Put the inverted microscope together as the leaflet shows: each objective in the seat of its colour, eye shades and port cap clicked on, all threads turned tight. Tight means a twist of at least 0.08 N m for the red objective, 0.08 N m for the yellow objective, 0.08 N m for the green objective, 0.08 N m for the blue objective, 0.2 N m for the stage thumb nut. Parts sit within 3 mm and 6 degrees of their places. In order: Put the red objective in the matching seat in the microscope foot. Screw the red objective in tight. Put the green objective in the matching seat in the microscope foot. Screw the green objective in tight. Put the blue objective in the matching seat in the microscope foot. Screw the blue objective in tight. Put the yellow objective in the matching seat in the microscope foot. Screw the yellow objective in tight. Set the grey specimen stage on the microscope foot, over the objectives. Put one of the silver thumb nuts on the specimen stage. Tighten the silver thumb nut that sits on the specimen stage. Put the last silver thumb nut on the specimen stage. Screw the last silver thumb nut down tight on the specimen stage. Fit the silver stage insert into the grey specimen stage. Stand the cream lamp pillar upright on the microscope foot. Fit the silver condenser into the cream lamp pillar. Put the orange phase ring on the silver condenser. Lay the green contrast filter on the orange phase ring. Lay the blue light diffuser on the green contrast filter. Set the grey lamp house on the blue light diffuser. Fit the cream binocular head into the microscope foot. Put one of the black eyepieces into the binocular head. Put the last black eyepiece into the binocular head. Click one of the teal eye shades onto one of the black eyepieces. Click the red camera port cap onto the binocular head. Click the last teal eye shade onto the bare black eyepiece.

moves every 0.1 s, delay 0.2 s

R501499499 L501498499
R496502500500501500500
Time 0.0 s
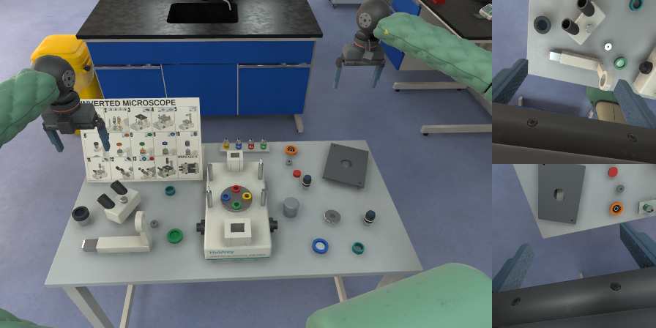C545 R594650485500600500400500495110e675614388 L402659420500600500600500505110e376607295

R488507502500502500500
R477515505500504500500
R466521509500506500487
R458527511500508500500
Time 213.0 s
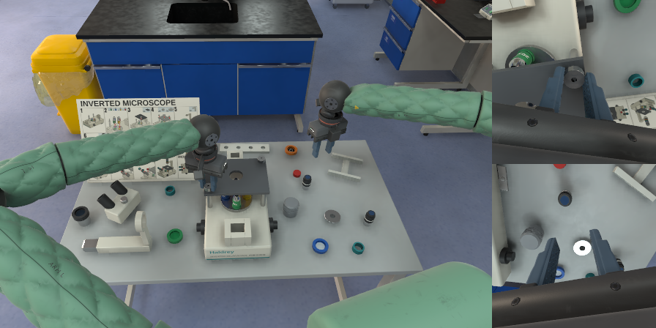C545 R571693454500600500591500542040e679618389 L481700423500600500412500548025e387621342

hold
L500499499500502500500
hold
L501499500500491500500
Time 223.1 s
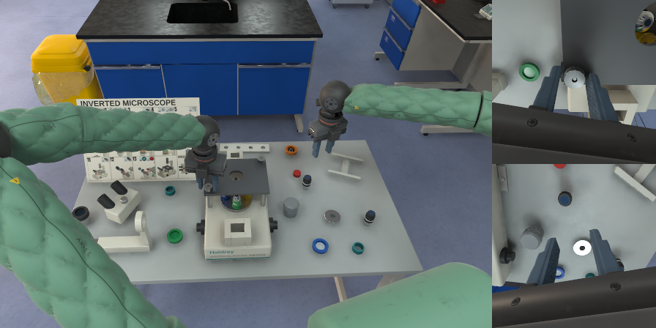C545 R571693453500600500591500542040e679618389 L481700423500600500600500501033e412581337

L500499499500479500500e491516510
hold
hold
hold
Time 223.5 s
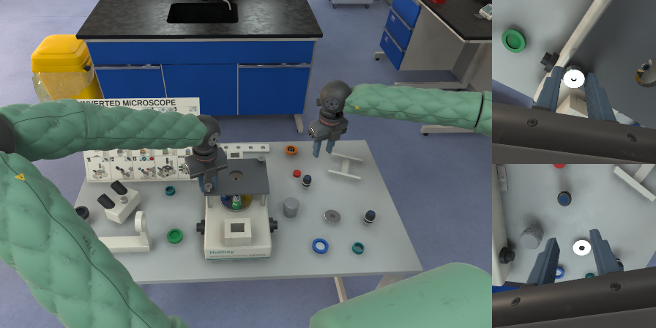C545 R571693453500600500591500542040e679618389 L481700423500600500590500543025e410583337

L500499499500500500500
hold
hold
L501499499500514500500e482528510
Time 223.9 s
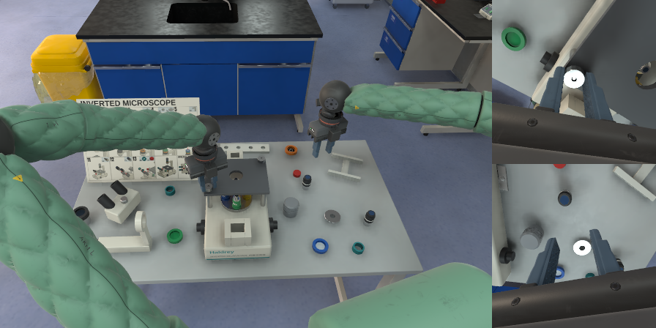C545 R571693453500600500591500542040e679618389 L481700423500600500590500543025e410583337

L501499499500529500500e465549512
L500499499500542499500e469548511
L501500499500552499500
L501499499501557500500
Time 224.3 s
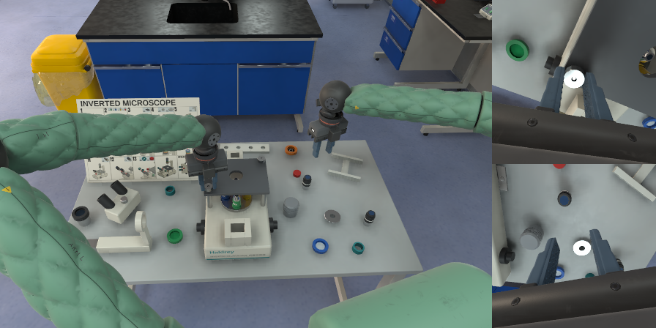C545 R571693454500600500591500542040e679618389 L481700423500600500600500509025e399596339

L501499499501557500500e490524510
L501499499500556500500
L501499499500555500500e498512509
L501499499500554500500
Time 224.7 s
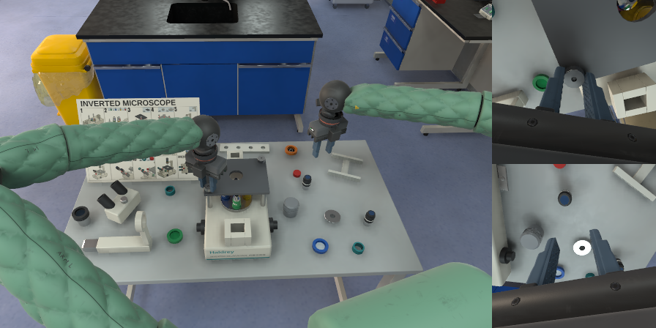C545 R571693453500600500591500542040e679618389 L481700423500600500575500434024e393605339

L501499499500555501500
L501499499500557501500
L501499499500556500500e495518509
L501499498500542500500
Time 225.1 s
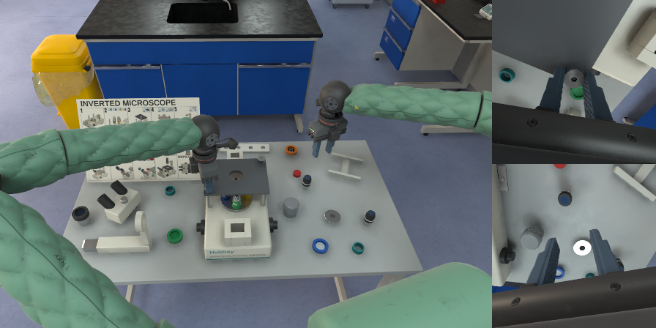C545 R571693453500600500591500542040e679618389 L481700423500600500505500400024e392609340

L501499498500525500500
L501498499500500500500
hold
hold
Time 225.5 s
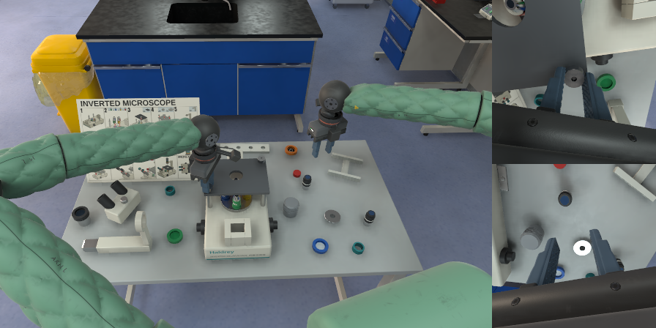C545 R571693453500600500591500542040e679618389 L481700423500600500469500405023e390612340

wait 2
L501498499500500500500
L502498498500504500500
L502498498500508500500
L502498498500514500500
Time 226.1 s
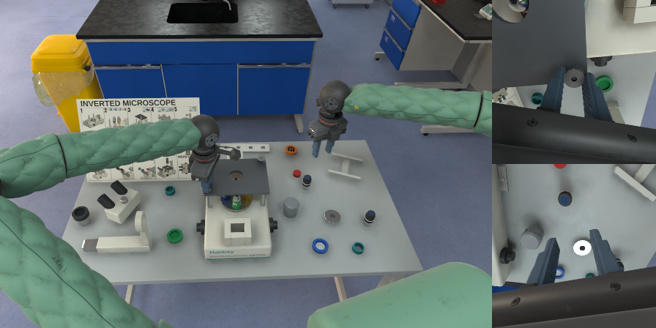C545 R571693453500600500591500542040e679618389 L481700423500600500471500404023e390612340

L502498498500518500500
L502498498500520500500
L502498498500519500500e500509508
L501498498500514500500
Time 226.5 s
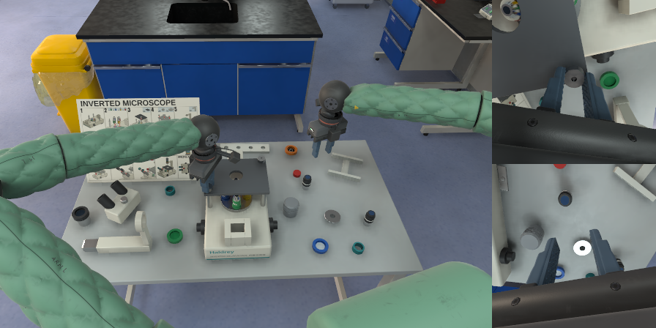C545 R571693454500600500591500542040e679618389 L481700423500600500454500411023e390613340

L501498498500508500500
L501498498500506500500
L501498498500505500500
L501498498500505500500
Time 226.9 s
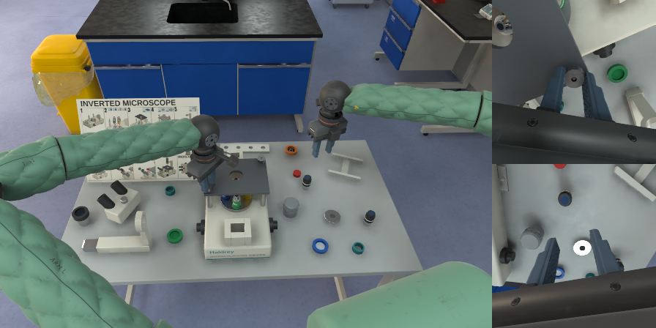C545 R571693453500600500591500542040e679618389 L481700423500600500441500419023e389615341

L501498498500505500500
hold
hold
R505505492 L501498498500502500513
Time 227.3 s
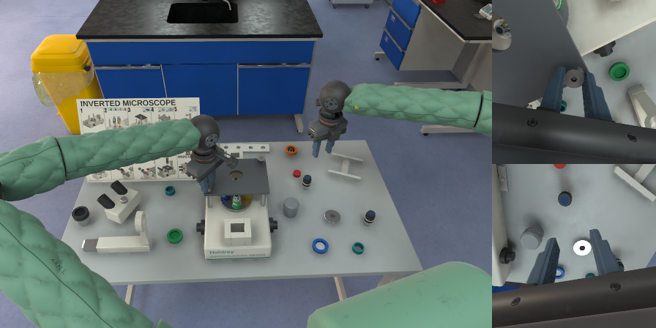C545 R571693453500600500591500542040e679618389 L481700423500600500437500422023e389615341

R509513483500499500512 L501497498
R514524473500497500500 L501487498
R517531465500495500530 L499476499
R520538459500494500500e521518494 L487468501500500501500
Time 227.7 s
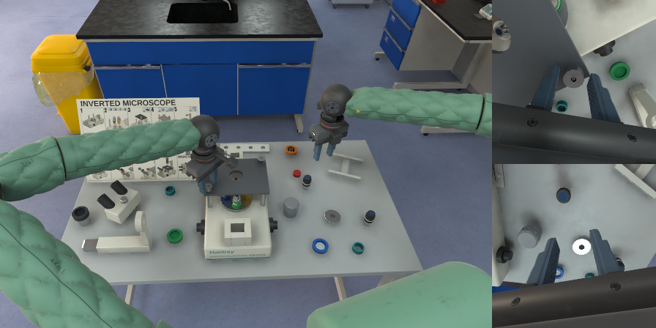C545 R573697449500600500590500543040e683621387 L481700423500600500436500423036e389614340

R520539459500493500508e520518494 L472467501500499501500
R518540462500494500500e517520496 L456467502500498500500
R515537467499495500500e514520498 L444469503500497500503
R510528478499497500500 L439473504500496500500
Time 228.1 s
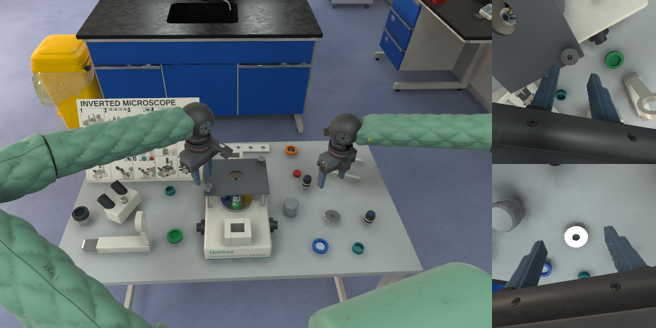C545 R580713433500600501586500551073e693627383 L473687423500600500437500422036e384614331

R506521486500498500500 L438475504500496500500e485514478
R503511493 L442479503499496501500e488514484
L450485503
L463493502500498501500
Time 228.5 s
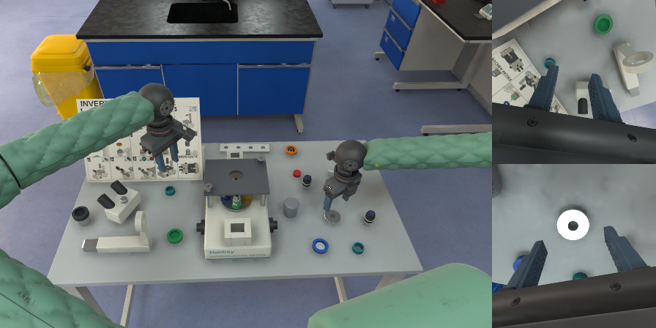C545 R583725424500600500584500554073e696631382 L448677426501600500441501419039e376620319

L476500501
L488501500
hold
hold
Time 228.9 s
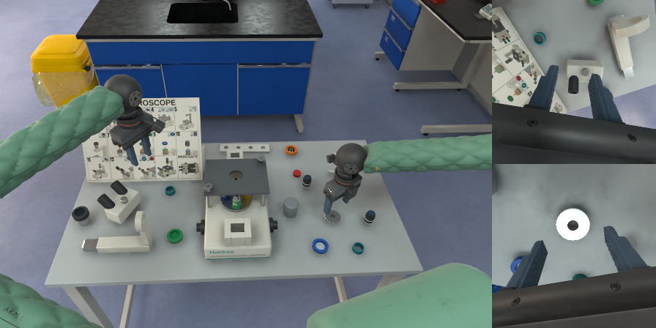C545 R583725424500600500584500554073e697631382 L433675428500600500443500418039e373623315

hold
R501499499
hold
R501500499
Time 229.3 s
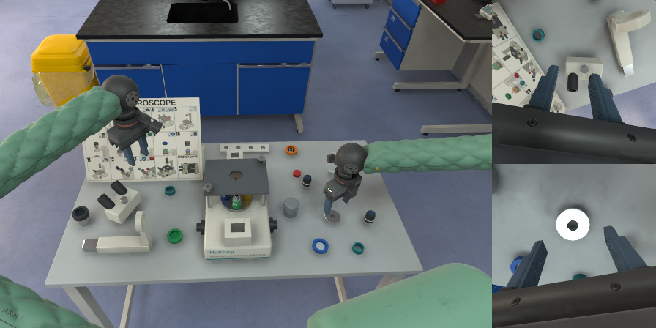C545 R583725424500600500584500554073e697631382 L433675428500600500443500418039e373623315

hold
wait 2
R500507499
R500516498
R501522498
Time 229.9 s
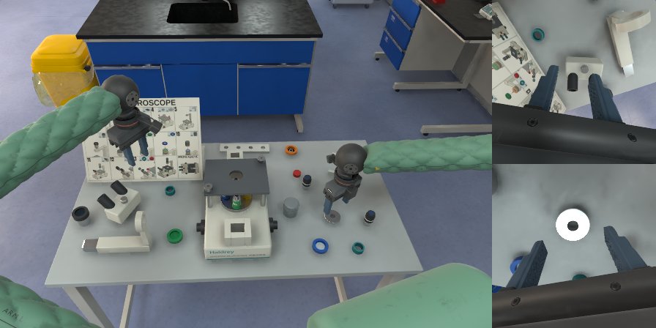C545 R583725424500600500584500554073e696632382 L433675428500600500443500418039e373623315

R501524499
R501522499e492513509
R501516499e493508507
R501508499
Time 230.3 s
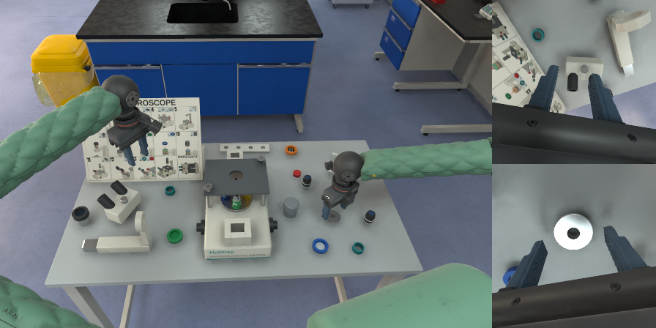C545 R583735424500600500584500554073e695637385 L433675428500600500443500418039e373623315

hold
hold
R501498499500500500468
hold
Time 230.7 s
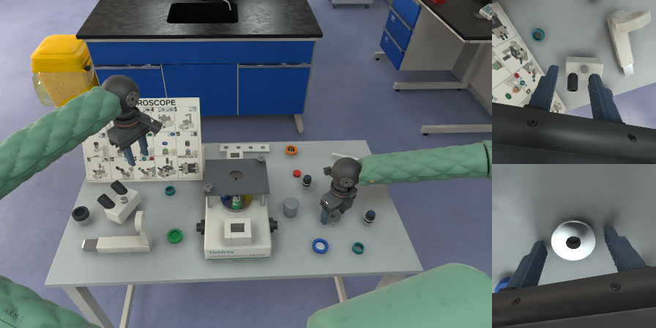C545 R583739424500600500584500554073e695638385 L433675428500600500443500418039e373623315

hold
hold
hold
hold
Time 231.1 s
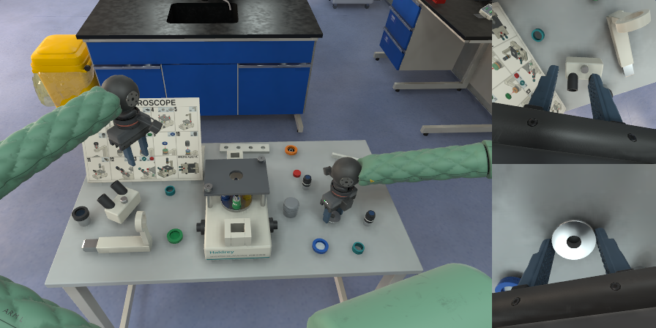C545 R583738424500600500584500554053e695637385 L433675428500600500443500418039e373623315

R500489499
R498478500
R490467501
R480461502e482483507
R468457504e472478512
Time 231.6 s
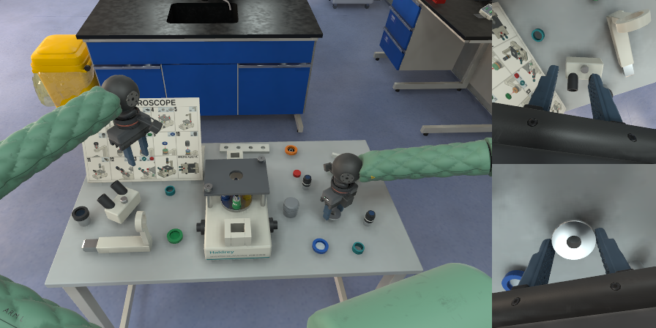C545 R581731424500600500584500554053e694634385 L433675428500600500443500418039e373623315

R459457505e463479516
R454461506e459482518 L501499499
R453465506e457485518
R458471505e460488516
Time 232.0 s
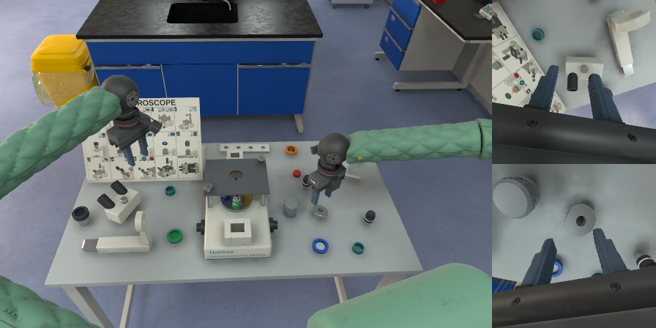C545 R565714427500600500584500554041e681625390 L432675428500600500443500418039e373623315

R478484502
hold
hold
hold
